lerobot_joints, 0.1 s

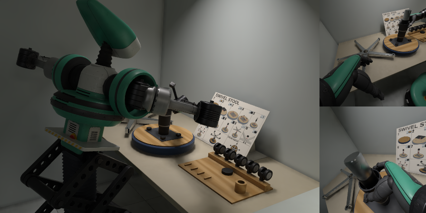R joints 86 44 -89 106 40 -20 108, 572 54 218, -3 86 -50, 100 3 -1, 69, tips 15 4 124, 24 88 125, 6 89 125, -11 43 56, -22 42 51. L joints 79 110 -79 88 147 -68 -45, 371 524 229, -15 -46 -88, -96 29 0, 96, tips 15 12 123, 21 -106 124, 4 -106 125, -12 -107 122, -28 -104 102. Torso joints 143. Base. Camera -778 -1106 761, 71 64 -29, 68 -73 5
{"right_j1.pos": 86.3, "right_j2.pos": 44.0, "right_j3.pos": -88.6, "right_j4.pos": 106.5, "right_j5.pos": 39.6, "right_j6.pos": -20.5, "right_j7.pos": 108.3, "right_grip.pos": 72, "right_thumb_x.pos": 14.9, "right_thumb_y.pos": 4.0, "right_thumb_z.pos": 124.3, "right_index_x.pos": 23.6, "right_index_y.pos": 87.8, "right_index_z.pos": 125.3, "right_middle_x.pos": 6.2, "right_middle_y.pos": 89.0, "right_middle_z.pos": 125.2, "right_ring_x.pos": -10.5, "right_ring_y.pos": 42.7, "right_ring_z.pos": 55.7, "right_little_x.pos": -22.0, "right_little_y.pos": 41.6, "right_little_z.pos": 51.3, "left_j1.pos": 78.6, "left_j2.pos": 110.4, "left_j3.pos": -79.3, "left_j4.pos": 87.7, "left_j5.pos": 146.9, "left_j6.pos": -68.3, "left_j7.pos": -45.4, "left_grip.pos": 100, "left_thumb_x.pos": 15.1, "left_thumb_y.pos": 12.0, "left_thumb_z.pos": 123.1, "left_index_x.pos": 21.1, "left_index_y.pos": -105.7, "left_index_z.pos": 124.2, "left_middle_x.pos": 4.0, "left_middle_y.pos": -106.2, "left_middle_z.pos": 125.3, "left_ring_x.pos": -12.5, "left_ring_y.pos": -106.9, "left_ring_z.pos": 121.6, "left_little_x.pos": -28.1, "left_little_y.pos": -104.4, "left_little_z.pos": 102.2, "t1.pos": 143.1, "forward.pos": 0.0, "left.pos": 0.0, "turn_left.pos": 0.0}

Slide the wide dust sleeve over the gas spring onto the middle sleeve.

{"right_j1.pos": 85.5, "right_j2.pos": 43.8, "right_j3.pos": -88.4, "right_j4.pos": 106.1, "right_j5.pos": 39.0, "right_j6.pos": -20.2, "right_j7.pos": 108.3, "right_grip.pos": 57, "right_thumb_x.pos": 16.7, "right_thumb_y.pos": 28.0, "right_thumb_z.pos": 122.4, "right_index_x.pos": 22.8, "right_index_y.pos": 74.5, "right_index_z.pos": 125.1, "right_middle_x.pos": 5.7, "right_middle_y.pos": 78.9, "right_middle_z.pos": 124.2, "right_ring_x.pos": -10.8, "right_ring_y.pos": 43.0, "right_ring_z.pos": 55.2, "right_little_x.pos": -21.2, "right_little_y.pos": 40.6, "right_little_z.pos": 52.1, "left_j1.pos": 78.6, "left_j2.pos": 110.4, "left_j3.pos": -79.3, "left_j4.pos": 87.7, "left_j5.pos": 146.9, "left_j6.pos": -68.3, "left_j7.pos": -45.4, "left_grip.pos": 100, "left_thumb_x.pos": 15.1, "left_thumb_y.pos": 12.0, "left_thumb_z.pos": 123.1, "left_index_x.pos": 21.1, "left_index_y.pos": -105.7, "left_index_z.pos": 124.2, "left_middle_x.pos": 4.0, "left_middle_y.pos": -106.2, "left_middle_z.pos": 125.3, "left_ring_x.pos": -12.5, "left_ring_y.pos": -106.9, "left_ring_z.pos": 121.6, "left_little_x.pos": -28.1, "left_little_y.pos": -104.4, "left_little_z.pos": 102.2, "t1.pos": 143.1, "forward.pos": 0.0, "left.pos": 0.0, "turn_left.pos": 0.0}
